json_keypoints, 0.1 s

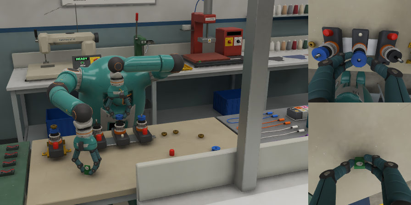R 693 -235 20, 0 0 -100, 49 87 0, 20, tips 0 -20 145, 12 18 147, -12 17 147. L 453 -56 135, 0 1 -100, 0 -100 -1, 29, tips 0 23 144, 12 -22 146, -12 -22 146. Base. Camera 1867 -319 688, -90 28 -33, 30 96 -1
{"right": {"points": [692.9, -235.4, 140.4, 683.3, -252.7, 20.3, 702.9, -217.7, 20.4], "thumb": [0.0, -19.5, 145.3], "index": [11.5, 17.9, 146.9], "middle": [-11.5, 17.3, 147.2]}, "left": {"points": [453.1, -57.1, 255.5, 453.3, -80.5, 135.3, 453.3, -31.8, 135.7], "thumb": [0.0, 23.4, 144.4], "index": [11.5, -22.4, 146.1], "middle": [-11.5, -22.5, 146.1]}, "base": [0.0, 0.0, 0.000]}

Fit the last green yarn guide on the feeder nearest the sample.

{"right": {"points": [693.0, -235.4, 140.5, 687.8, -245.0, 20.5, 698.8, -225.4, 20.6], "thumb": [0.0, -14.3, 145.4], "index": [11.5, 14.9, 146.4], "middle": [-11.5, 13.5, 146.8]}, "left": {"points": [453.0, -57.1, 243.1, 453.3, -73.3, 123.0, 453.3, -39.1, 123.2], "thumb": [0.0, 10.6, 140.5], "index": [11.5, -11.5, 142.5], "middle": [-11.5, -11.8, 143.2]}, "base": [0.0, -0.1, 0.000]}
